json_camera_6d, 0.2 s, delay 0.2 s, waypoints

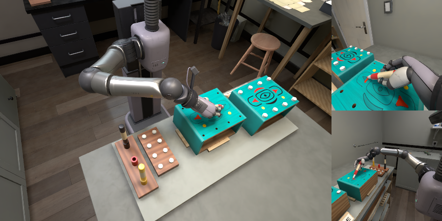R 182 -12 666, 55 2 84, 64 64 -44, 11, tips 13 26 104, 21 50 106, 5 49 105, -8 37 47. Base. Camera 708, 4 -60 -80
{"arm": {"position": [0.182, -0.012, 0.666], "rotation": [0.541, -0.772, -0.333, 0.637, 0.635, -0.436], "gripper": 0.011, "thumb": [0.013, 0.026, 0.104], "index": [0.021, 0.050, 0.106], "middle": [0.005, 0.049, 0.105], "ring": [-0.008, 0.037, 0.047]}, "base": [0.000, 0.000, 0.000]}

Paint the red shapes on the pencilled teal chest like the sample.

{"arm": {"position": [0.192, -0.020, 0.673], "rotation": [0.546, -0.773, -0.324, 0.638, 0.634, -0.436], "gripper": 0.000, "thumb": [0.015, 0.041, 0.099], "index": [0.019, 0.040, 0.102], "middle": [0.005, 0.044, 0.103], "ring": [-0.008, 0.037, 0.047]}, "base": [0.000, 0.000, 0.000]}
